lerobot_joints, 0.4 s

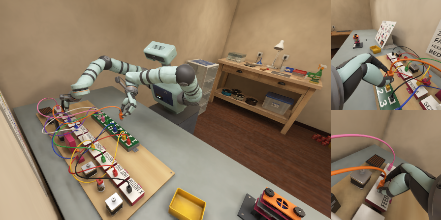R joints 130 47 -114 71 -131 104 -67, 724 -242 53, 37 0 -93, -1 -100 0, 6, tips 12 25 105, 13 49 105, 6 37 53. L joints 150 48 -106 111 -145 130 -39, 579 120 165, 70 0 -71, 0 -100 0, 5, tips 12 -27 104, 13 -50 105, 6 -38 53. Torso joints 87. Base. Camera 910 631 565, -67 -53 -51, -67 74 12
{"right_j1.pos": 129.9, "right_j2.pos": 47.3, "right_j3.pos": -113.6, "right_j4.pos": 71.4, "right_j5.pos": -130.7, "right_j6.pos": 104.3, "right_j7.pos": -67.0, "right_grip.pos": 7, "right_thumb_x.pos": 11.7, "right_thumb_y.pos": 24.9, "right_thumb_z.pos": 104.7, "right_index_x.pos": 13.4, "right_index_y.pos": 49.4, "right_index_z.pos": 105.3, "right_middle_x.pos": 5.6, "right_middle_y.pos": 37.5, "right_middle_z.pos": 52.7, "left_j1.pos": 149.6, "left_j2.pos": 48.0, "left_j3.pos": -106.3, "left_j4.pos": 111.2, "left_j5.pos": -144.5, "left_j6.pos": 130.3, "left_j7.pos": -39.0, "left_grip.pos": 6, "left_thumb_x.pos": 12.1, "left_thumb_y.pos": -26.5, "left_thumb_z.pos": 104.0, "left_index_x.pos": 13.1, "left_index_y.pos": -49.6, "left_index_z.pos": 105.4, "left_middle_x.pos": 5.7, "left_middle_y.pos": -37.8, "left_middle_z.pos": 53.2, "t1.pos": 87.5, "forward.pos": 0.0, "left.pos": 0.0, "turn_left.pos": 0.0}

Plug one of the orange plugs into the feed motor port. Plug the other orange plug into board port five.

{"right_j1.pos": 129.9, "right_j2.pos": 47.4, "right_j3.pos": -113.5, "right_j4.pos": 71.4, "right_j5.pos": -130.6, "right_j6.pos": 104.3, "right_j7.pos": -67.1, "right_grip.pos": 11, "right_thumb_x.pos": 11.6, "right_thumb_y.pos": 22.4, "right_thumb_z.pos": 104.8, "right_index_x.pos": 13.1, "right_index_y.pos": 52.1, "right_index_z.pos": 105.4, "right_middle_x.pos": 5.6, "right_middle_y.pos": 37.5, "right_middle_z.pos": 52.1, "left_j1.pos": 149.4, "left_j2.pos": 48.0, "left_j3.pos": -106.3, "left_j4.pos": 111.1, "left_j5.pos": -144.5, "left_j6.pos": 130.2, "left_j7.pos": -38.9, "left_grip.pos": 0, "left_thumb_x.pos": 14.3, "left_thumb_y.pos": -40.4, "left_thumb_z.pos": 99.2, "left_index_x.pos": 15.5, "left_index_y.pos": -35.5, "left_index_z.pos": 100.3, "left_middle_x.pos": 5.6, "left_middle_y.pos": -37.3, "left_middle_z.pos": 53.4, "t1.pos": 87.6, "forward.pos": -0.1, "left.pos": 0.1, "turn_left.pos": 0.0}
